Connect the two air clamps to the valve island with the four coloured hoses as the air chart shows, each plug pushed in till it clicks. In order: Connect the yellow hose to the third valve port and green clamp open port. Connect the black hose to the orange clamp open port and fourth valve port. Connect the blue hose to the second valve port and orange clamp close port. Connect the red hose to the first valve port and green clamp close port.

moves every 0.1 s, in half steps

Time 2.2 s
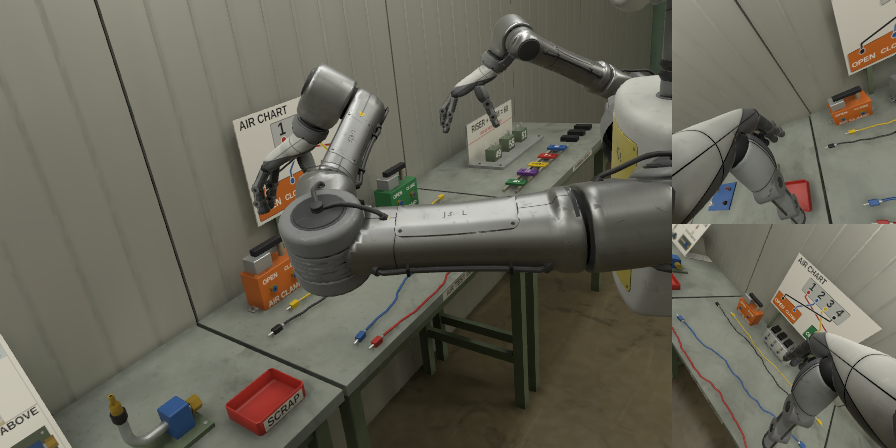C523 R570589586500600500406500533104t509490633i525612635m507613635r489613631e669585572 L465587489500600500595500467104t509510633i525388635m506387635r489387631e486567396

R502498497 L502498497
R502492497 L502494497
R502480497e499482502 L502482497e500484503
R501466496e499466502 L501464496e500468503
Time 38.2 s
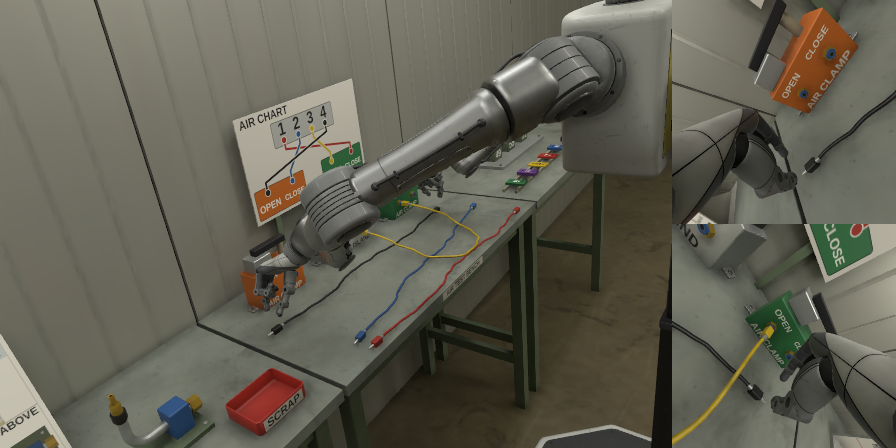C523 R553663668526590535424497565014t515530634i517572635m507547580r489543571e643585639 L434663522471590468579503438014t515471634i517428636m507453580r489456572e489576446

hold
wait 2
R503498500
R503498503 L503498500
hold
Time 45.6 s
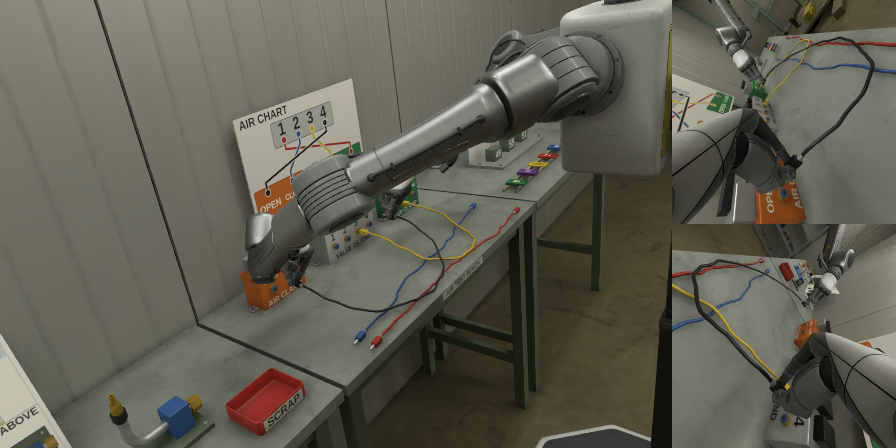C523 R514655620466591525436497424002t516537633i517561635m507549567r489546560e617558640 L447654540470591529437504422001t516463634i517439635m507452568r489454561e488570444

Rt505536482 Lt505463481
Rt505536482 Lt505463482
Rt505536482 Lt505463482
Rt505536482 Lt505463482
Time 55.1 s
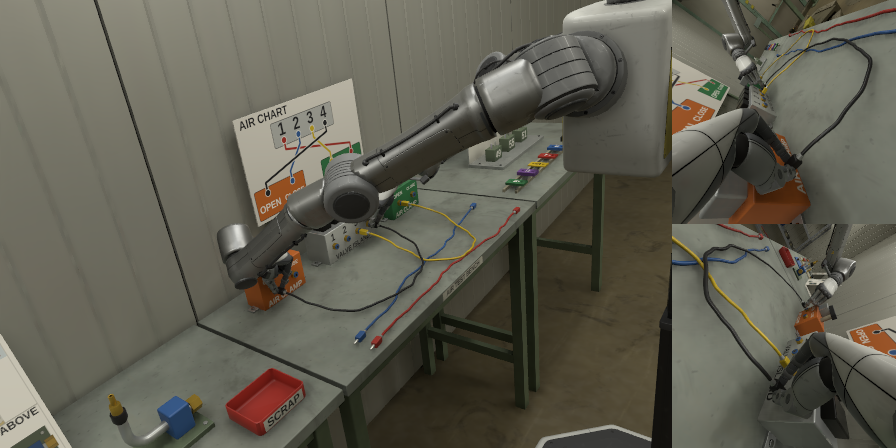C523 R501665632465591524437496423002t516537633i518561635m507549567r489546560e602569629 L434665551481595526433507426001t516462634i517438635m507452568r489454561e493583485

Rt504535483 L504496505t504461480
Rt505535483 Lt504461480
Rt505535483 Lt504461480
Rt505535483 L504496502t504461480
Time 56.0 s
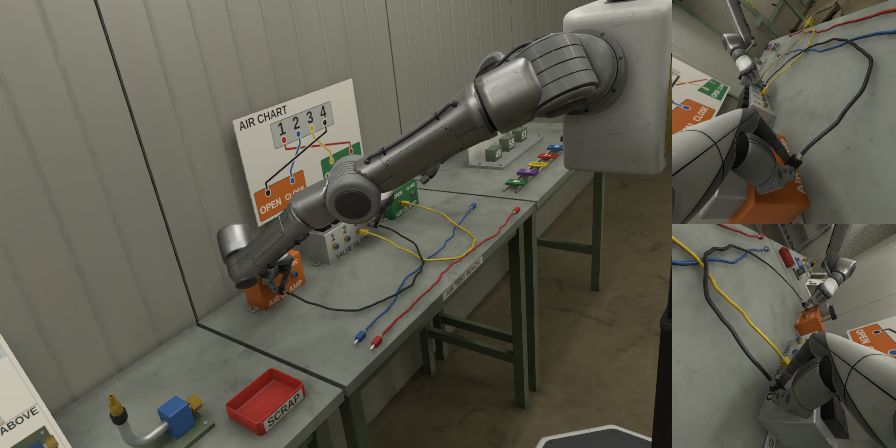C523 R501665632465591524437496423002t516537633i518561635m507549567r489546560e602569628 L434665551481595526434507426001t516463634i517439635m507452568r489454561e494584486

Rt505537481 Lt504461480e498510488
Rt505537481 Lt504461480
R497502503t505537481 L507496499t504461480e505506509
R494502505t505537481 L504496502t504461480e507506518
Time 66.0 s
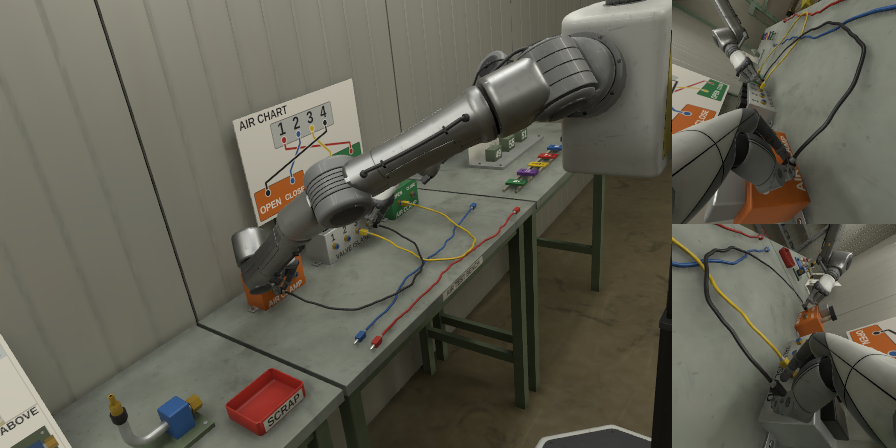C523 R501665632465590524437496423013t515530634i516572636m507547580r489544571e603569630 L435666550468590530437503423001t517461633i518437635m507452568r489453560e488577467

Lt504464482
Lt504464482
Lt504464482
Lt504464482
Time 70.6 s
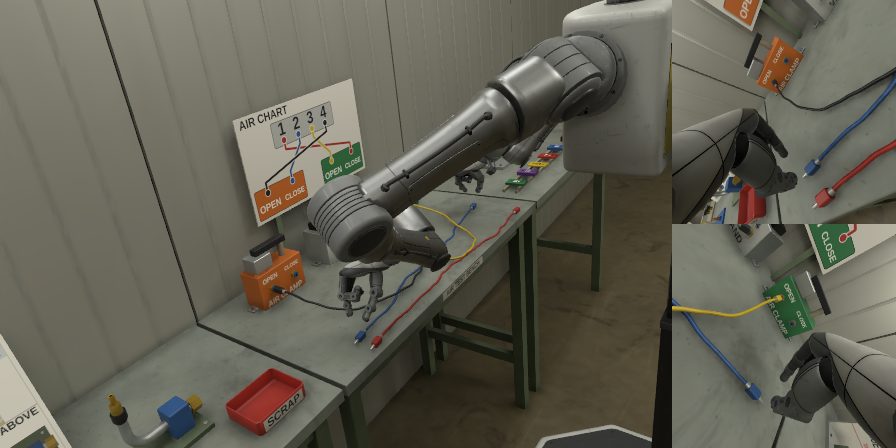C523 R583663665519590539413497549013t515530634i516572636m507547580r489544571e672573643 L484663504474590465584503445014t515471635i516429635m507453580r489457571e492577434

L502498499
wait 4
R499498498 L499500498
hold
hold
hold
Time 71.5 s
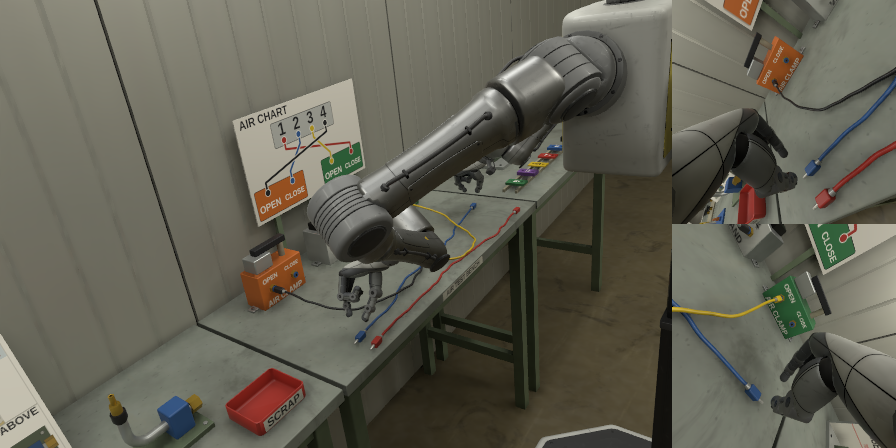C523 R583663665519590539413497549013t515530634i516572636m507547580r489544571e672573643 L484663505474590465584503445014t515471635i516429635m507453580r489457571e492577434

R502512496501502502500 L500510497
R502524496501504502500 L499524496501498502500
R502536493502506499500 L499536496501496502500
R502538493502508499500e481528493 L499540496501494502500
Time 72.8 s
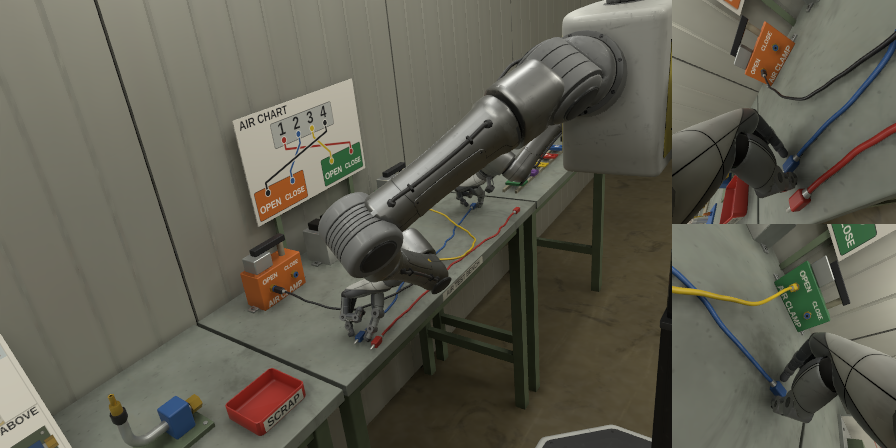C523 R583676664520590539415496553013t515530634i516572636m507547580r489544571e668582640 L483676504474590465585504448014t515471635i516429635m507453580r489457571e495585435

Rt501504501i501494500 Lt501494500i500504500
Ri501494500
Rt501504500i501494500 Lt501495500i500504500
Rt501506500i500494500 Lt501495500i501504500
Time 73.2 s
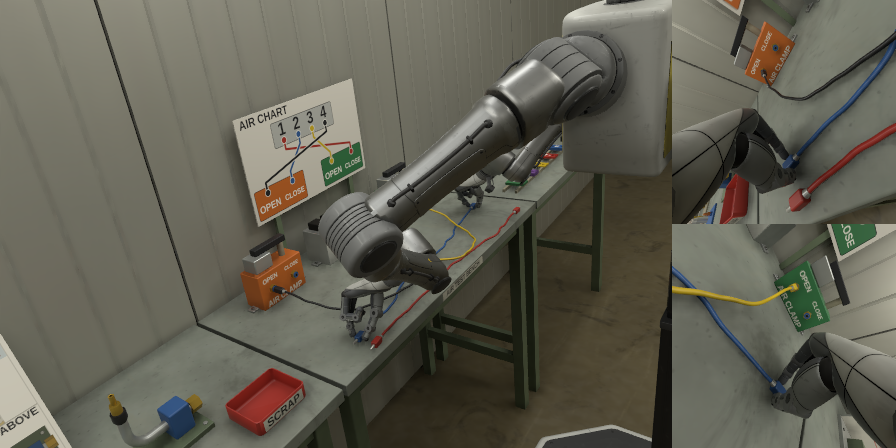C523 R583676664520590539415496553006t516534634i517565636m507547580r489544571e668582640 L483676504474590465585504448005t516464635i516433635m507453580r489457571e495585435

Ri500494500 Lt501495500i501504500
Rt500501499i500498499 Lt501495500i501504500
Rt501514495i503484494m500500499r500500499 Lt501493498i501507498
Rt503529488i506471486m500500496r500500497 Lt502478491i503521492m500500497r500500497
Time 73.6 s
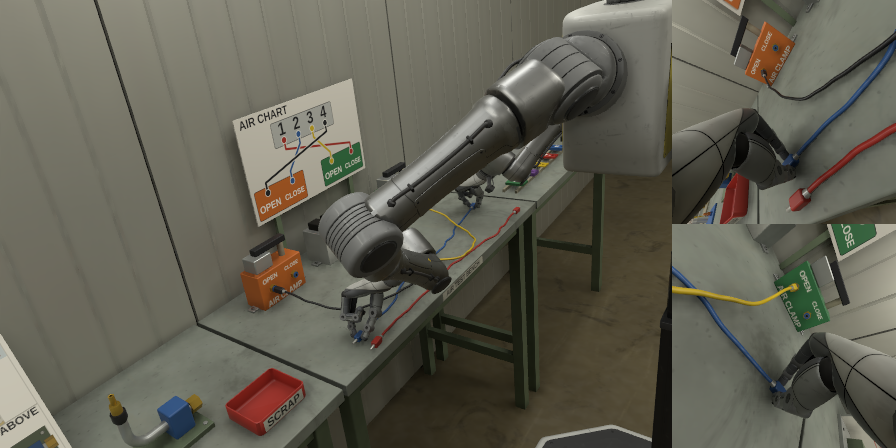C523 R583676664520590539415496553003t516535634i517562636m507547580r489544571e668582640 L483675504474590465585504448002t516462635i517434636m507453580r489457571e495585435

Rt505538481i508464479 Lt504466483i506533483
Rt504538482m500500497r500500497 Lt505463481i507535481m500500496r500500497
Rt505538482i508464480m500500497r500500497 Lt505463481i508536480m500500497r500500497
Rt504537482m500500497r500500497 Lt504464482m500500497r500500497
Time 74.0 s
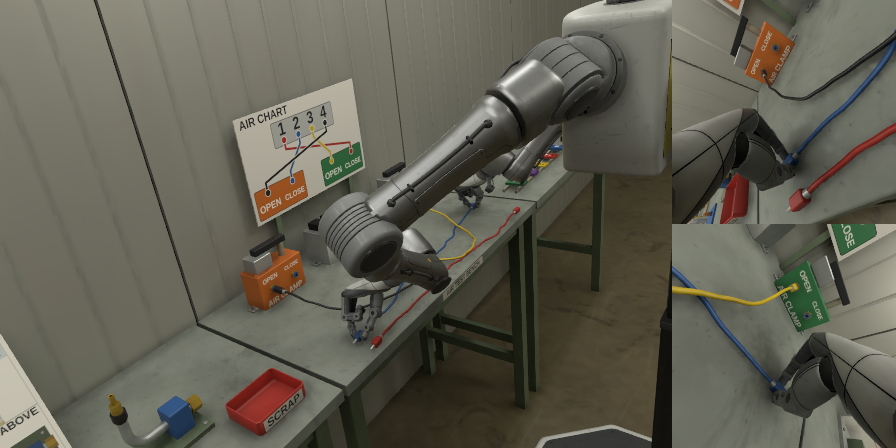C523 R583676664520590539415496553001t516537634i517561635m507548575r489544567e668582640 L483676504474590465585504448000t517460634i517435635m507452576r489457567e495585435

Rt504537482m500500497r500500497 Lt504464482m500500497r500500497
Rt504537482m500500497r500501497 Lt504464481m500500497r500499497
R502496499t504537482i508464479m500500497r500501497 L502496499t504464481m500500497r500499497
R502480496500498500500t504537482m500500497r500501497 L504480499500502500500t504464481m500500497r500499497
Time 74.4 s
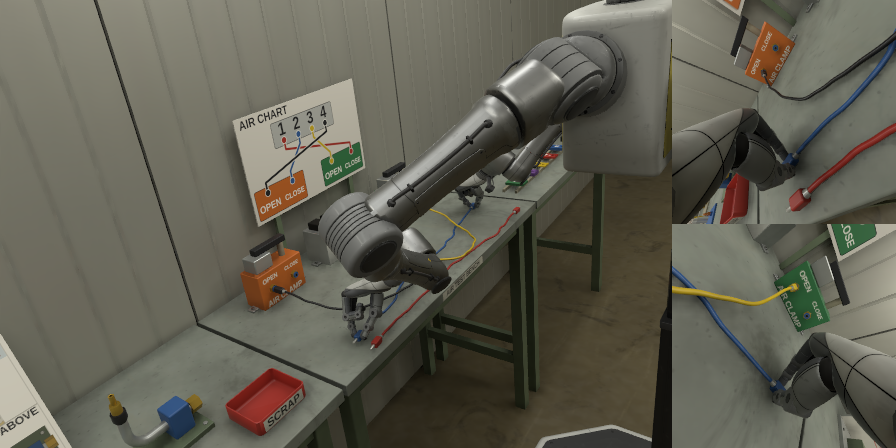C523 R583675664520590539415496553001t516537634i517561635m507548571r489545563e668582640 L483675504474590465585504448000t517460634i517435635m507452572r489456563e495585435

R503458495t504537482m500500497 L506458498500504500500t504464482m500500497e489472493
R506434492500496500500t504537482m500501497r500501498 L508434494500506500500t504464482m500500497r500499498e485456486
R515418487500494500500t504537482 L515418487500510500500t504464482m500499497e486446475
R540418466500492500500t504537482r499501499 L540420466500522500500t504464482r500498499e495440451
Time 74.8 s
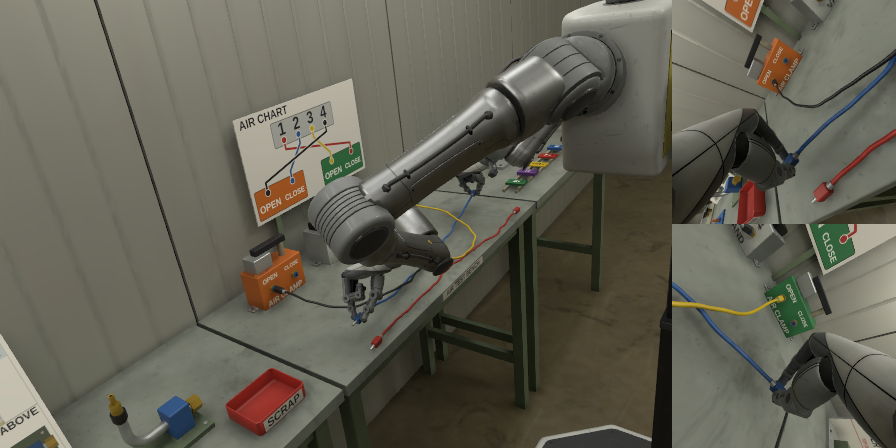C523 R585661662519590540413496550002t516537634i517561635m507549568r489546560e673574642 L486661502472590467581504442000t517460634i517436635m507451568r489455561e493577432

R567430446500490500500t504537482 L564432448499532498500t504464482
R588458428500490500500t504537482e572456492 L562458447499530498500t504464482
R600482420500492500500t504537482e571468484 L544484460500520500500t504464482
R603498417499492498500t504537482e571476479 L523500481499510498500t504464482
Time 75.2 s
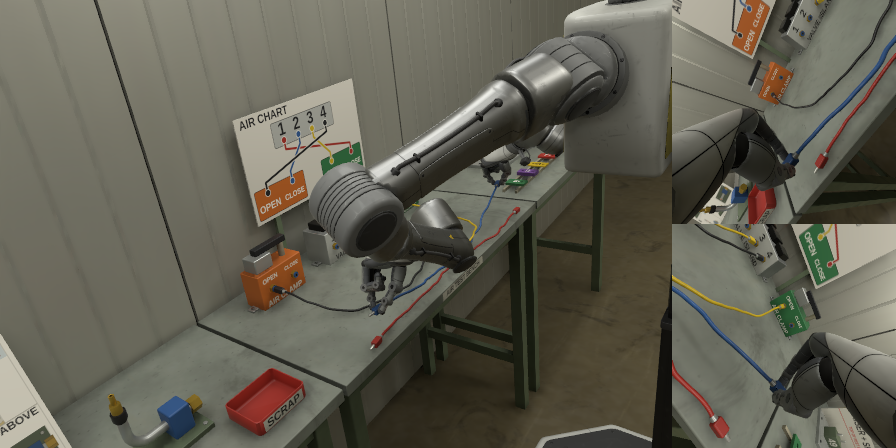C523 R603653647515590542410495544002t516537634i517561635m507549568r488546560e688564641 L497654493466590473569504428000t517460634i517436635m507451568r489453560e495568420

R600504420499492498500t504537482e569480476 L509502492499506498500t504464482
R587504423499490498500t504537482e559484476 L523500483499516498500t504464482
R570502427499490498500t504537482e544490481 L541500471500530500500t504464482
R536500435499486498500t504537482 L537500479502540499500t504464482
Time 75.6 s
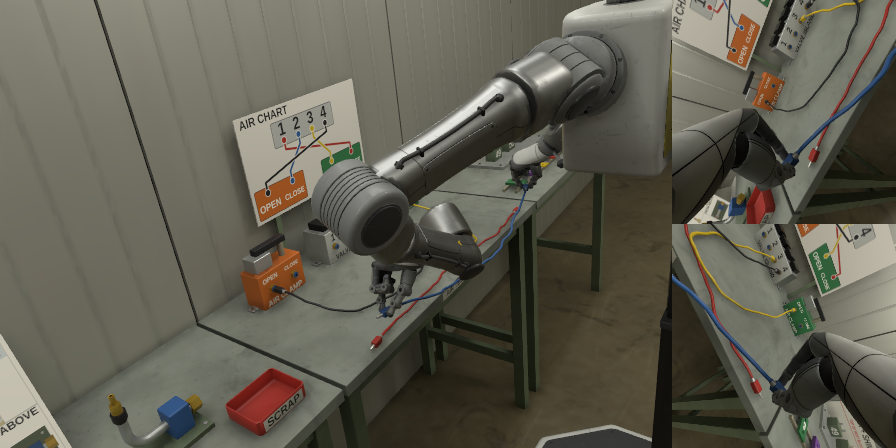C523 R619654632513590542407496537002t516537634i517561635m507549568r488546560e700560636 L502654490463590477558503418000t517460634i517436635m507451568r489453560e497566415

R502500443499482498500t504537482 L518500500502544499500t504464482
R458502457499478498500t504537482 L492500528500542497500t504464482
R426502466497474500500t504537482 L473500549500540497500t504464482
R400500469497468500500t504537482e434534522 L463498558502536499500t504464482e486472520
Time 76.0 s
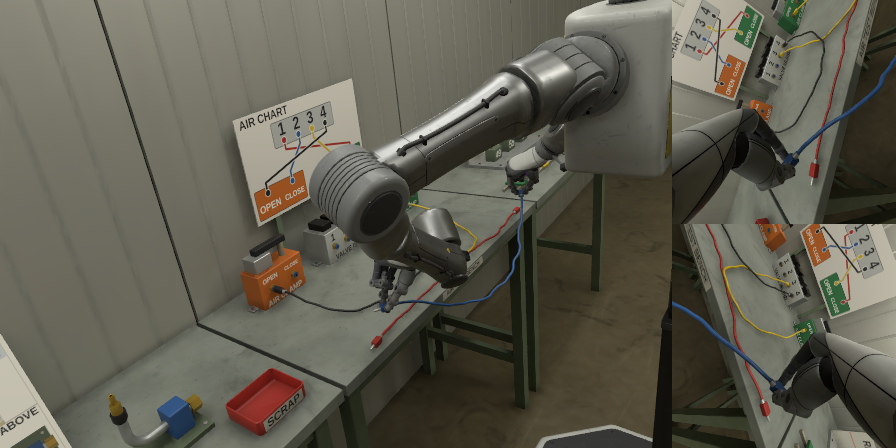C523 R608654623506590543402497520002t516537634i517561635m507549568r488546560e697566636 L499654497458590489531503405000t517460634i517436635m507451568r489453560e497560413

R385498467500464500500t504537482e419534525 L463498555502532499500t504464482e483476523
R379498463500464500500t504537482e407534524 L468498551502530499500t504464482e484482524
R378496462498464501500t504537482e405528521 L468496551502530499500t504464482
R378496465498464501500t504537482e402520518 L466496550502530499500t504464482
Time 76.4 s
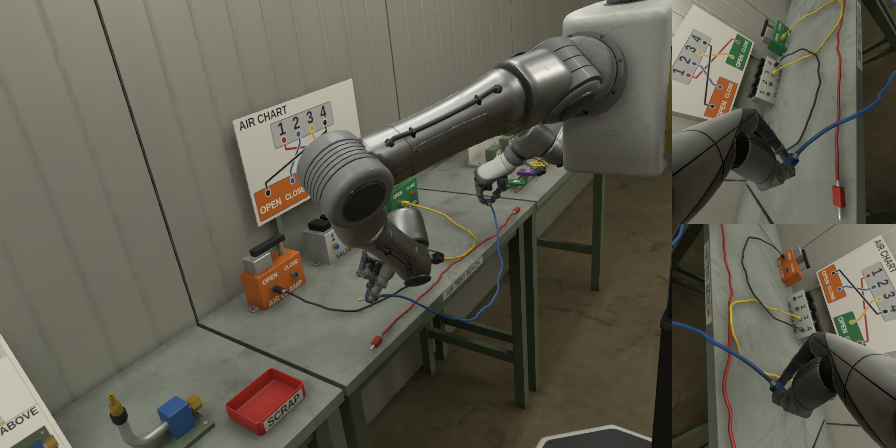C523 R582654616495590543400497494002t516537634i517561635m507549568r488546560e678573641 L492654509457590498510503401000t517460634i517436635m507451568r489453560e494556418

R376496466498464501500t504537482e397512515 L465496551502530499500t504464482
R376498466498464501500t504537482e394506511 L466498553500528500500t504464482
R376498466497462500500t504537482e392502506 L466498553500528500500t504464482
R378498468497462500500t504537482e391494501 L466498553502530499500t503464482
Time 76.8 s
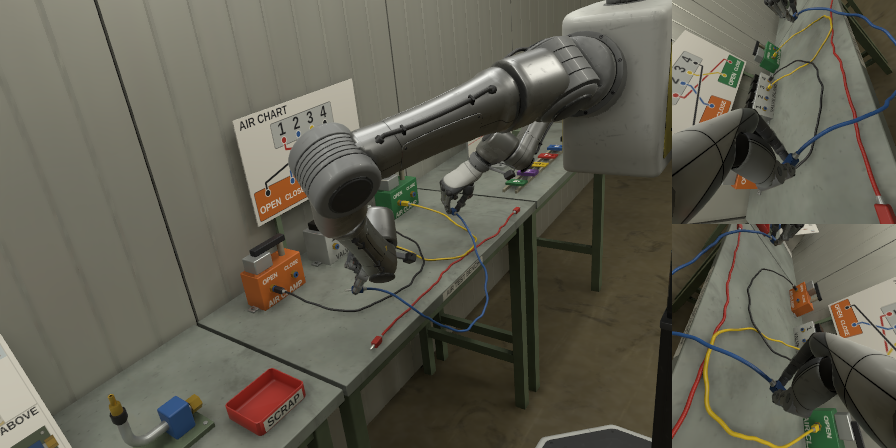C523 R558654610486590541404498471002t516537634i517561635m507549568r488546560e656575643 L485654519458590506492503400000t517460634i517436635m507451568r489453560e491554424

R378496468497464503500t504537482e387486497 L466496553502530499500t503464482
R379496466497464503500t504537482e387482491 L466496550502528499500t503464482i507536480
R379496466498464501500t503537482 L466496553500528500500t503464482
R382496469498466501500t503537482 L461496557500532500500t503464482
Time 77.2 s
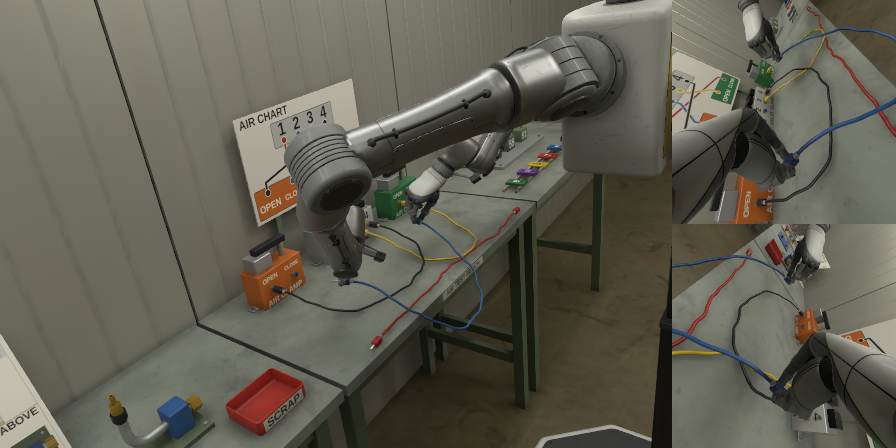C523 R532654602475590535415497447002t516537634i517561635m507549568r488546560e632571642 L478654530460591515471503404000t517460634i518436635m507451568r489453560e488555431

R389496474498468501500t503537482 L459496563502534499500t503464482
R402496481498470501500t503537482 L456496566502534499500t503464482
R416498488498474501500t503537482 L455498567500534500500t503464482
R426498497498480501500t503537482 L454498563500530500500t503464482
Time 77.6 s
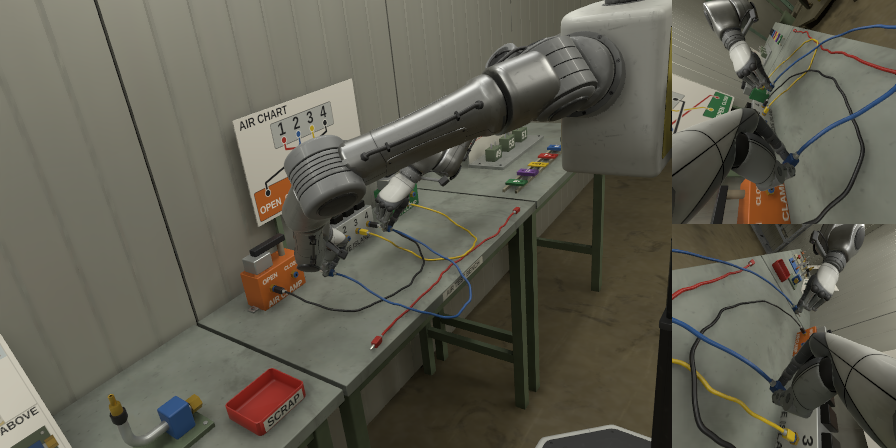C523 R507654597468591528430497429002t516537634i517561635m507549568r488546560e611566635 L467654546467591526445503417000t517460634i518436635m507451568r489453560e486562442

R436498505498484501500t503537482 L457498555500524500500t504464482
R450498509498488501500t503537482 L466498540500516500500t504464482i507537480
R464498510500492500500t503537482 L477498528500510500500t504464482
R482498507t503537482 L489496515t504464482
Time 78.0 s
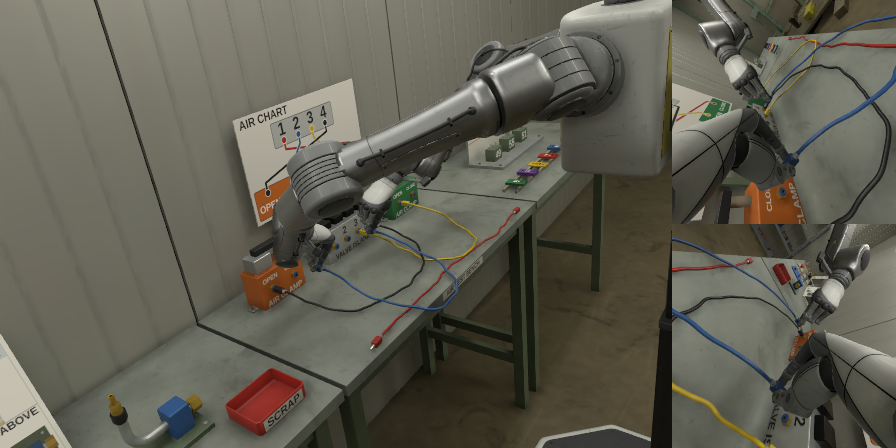C523 R497655599466591524436496423002t516537634i517561635m507549568r488546560e600562630 L460655554470591529436504423000t517460634i517436635m507451568r489453560e485566452

Rt503537482 Lt503464482
Rt503537482 Lt503464482
Rt503537482 Lt503464482
Rt503537482 Lt503464482
Rt503537482 Lt503464482
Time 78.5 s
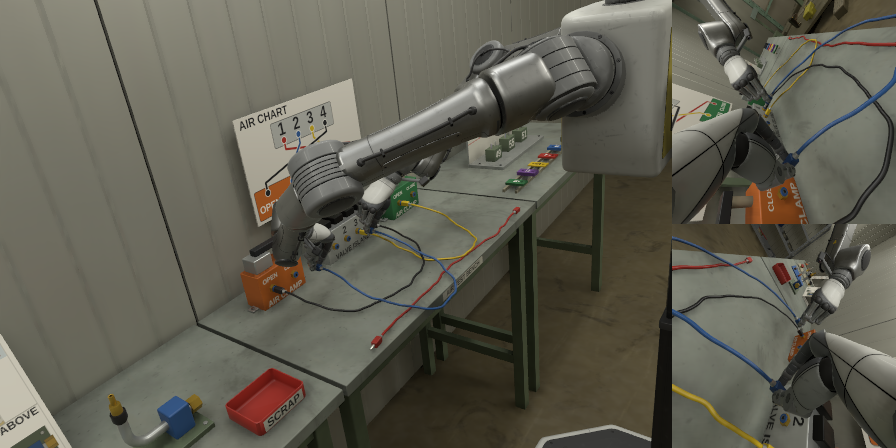C523 R497655599466591525436496423002t516537634i517561635m507549568r488546560e599561629 L460654554470591529436504423000t517460634i517436635m507451568r489453560e485566453

Rt503537482 Lt503464482
Rt503537482 Lt503464482
Rt503537482 Lt503464482
Rt503537482 Lt503464482
Rt503537482 Lt503464482
Rt503537482 Lt503464482
Rt503537482 Lt503464482
R506500500t503537482 L504498502t503464482
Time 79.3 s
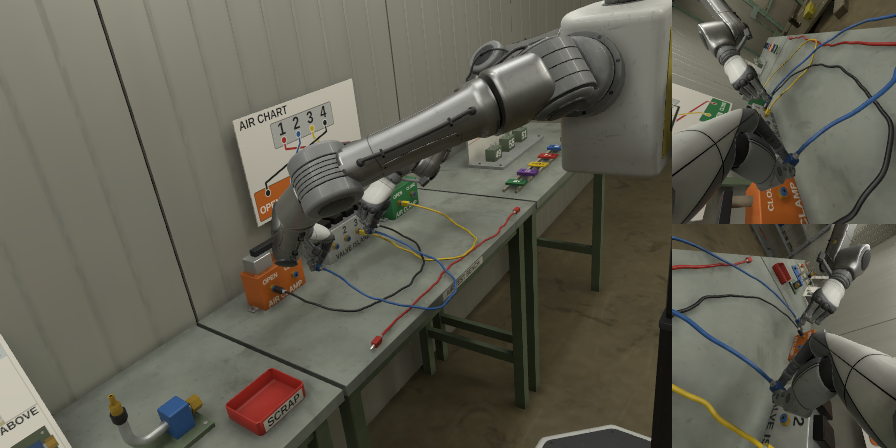C523 R497655599466591525436497424002t516537634i517561635m507549568r488546560e599561629 L460655554470591529436504423000t517460634i517436635m507451568r489453560e485566453

Rt503537482 Lt503464482
Rt503537482 Lt503464482
Rt503537482 Lt503464482
Rt503537482 Lt503464482
Rt503537482 Lt503464482
R500504503t503537482 L500502503t503464482
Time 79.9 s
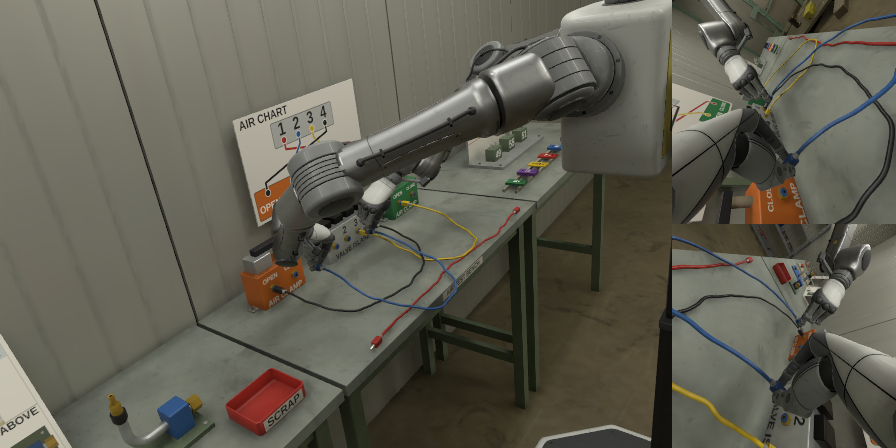C523 R497655599466591525436497424002t516537634i517561635m507549568r488546560e599562629 L460655555470591529436504423000t517460634i517436635m507451568r489453560e485566453

R492516509t503537482 L492514509t503464482
R483528517t503537482 L482528518498502501500t503465482
R475536524t503537482i508463479 L474538525t503465482
R472534526t502537482 L472536526t503465482
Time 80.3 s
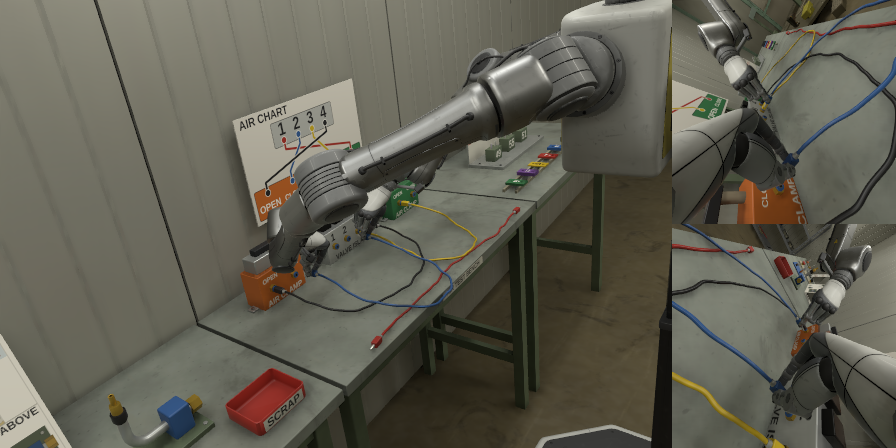C523 R492662603466591524436496423002t516537634i517561635m507549568r488546560e596566626 L455661559470591529436503424000t517460634i517436635m507451568r489453560e486572459

R475526524t502537482 L475528524t503464482
R482514518500500500500t502537482 L480514517t503464482
R488506513t502537482 L486504512t503465482
R489498509t502537482 L491498511t503465482
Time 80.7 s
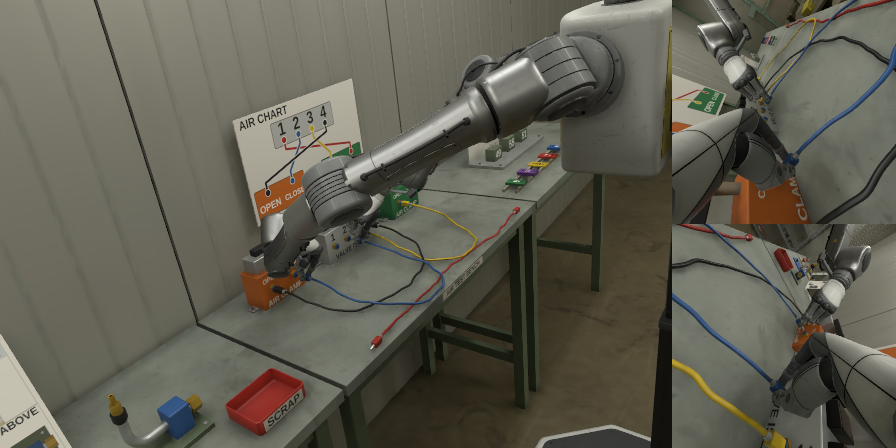C523 R488665607466591524436497423002t516537634i517561635m507549568r488546560e591568621 L450665562470591529436503424000t517460634i517436635m507451568r489453560e488577467

R494498505t502537482 L495498510t503465482
R495498507t502537482 L495498507t503465482
R498498507t502537482 L497498505t503465482
R498498504t502537482 L497498505t503465482
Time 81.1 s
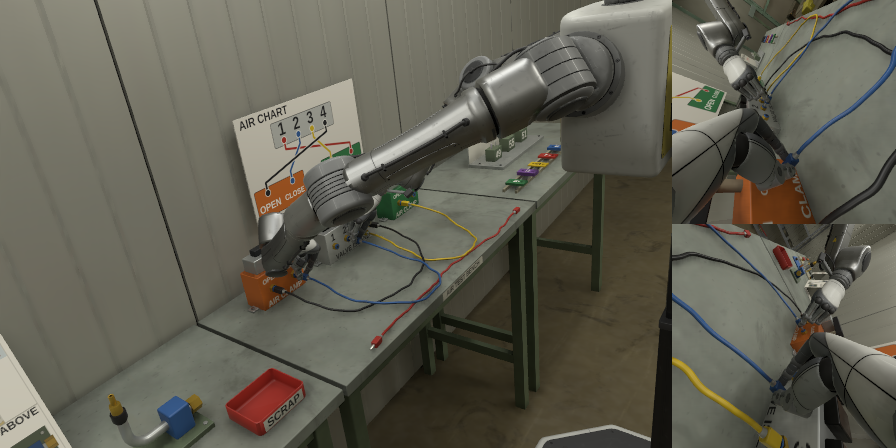C523 R486665609466591524436497423002t516537634i517561635m507549568r488546560e589568619 L448665564470591529436503424000t517460634i517436635m507451568r489453560e489578469

R498498504t502537482 L498496504t503465482
R498498504t502537482 L498496504t503465482
Rt502537482 Lt503465482
Rt502537482 Lt502465482
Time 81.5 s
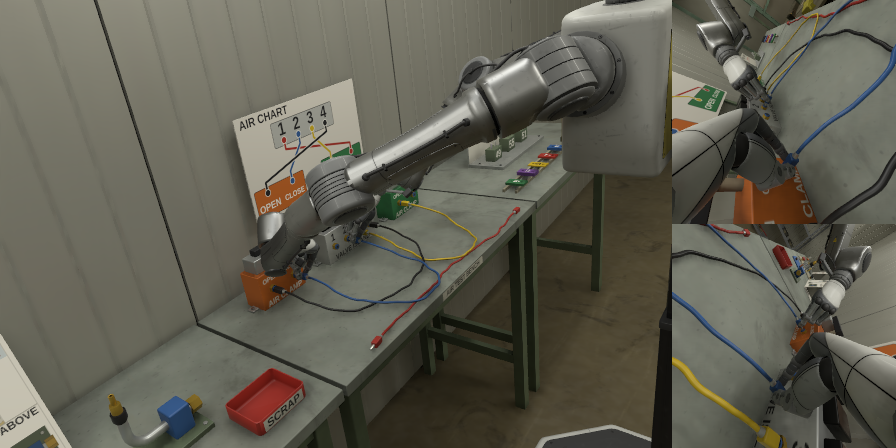C523 R485665609466591524436497423002t516537634i517561635m507549568r488546560e588568618 L448665564470591529436503424000t517460634i517436635m507451568r489453560e489578471

Rt502537482 Lt502465482
Rt502537482 Lt502465482
Rt502537482 Lt502465482
R500498506t502537482 L500498503t502465482
R497500508t502537482 L495498507t502465482
